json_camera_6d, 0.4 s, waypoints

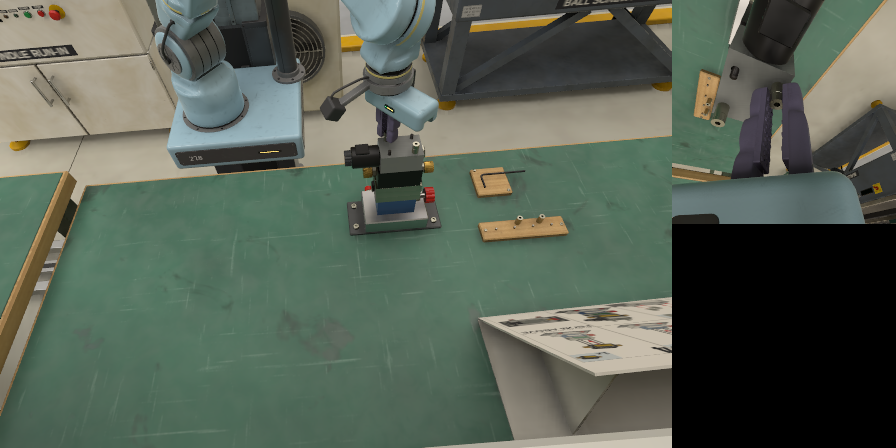R 79 -150 625, 7 56 83, -68 -58 45, 9. Base. Camera 654, -5 -56 -83
{"arm": {"position": [0.079, -0.150, 0.625], "rotation": [-0.730, 0.592, -0.341, -0.680, -0.582, 0.446], "gripper": 0.009}, "base": [0.000, 0.000, 0.000]}

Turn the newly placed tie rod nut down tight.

{"arm": {"position": [0.082, -0.152, 0.626], "rotation": [-0.991, -0.063, 0.121, 0.119, -0.830, 0.545], "gripper": 0.000}, "base": [0.000, 0.000, 0.000]}
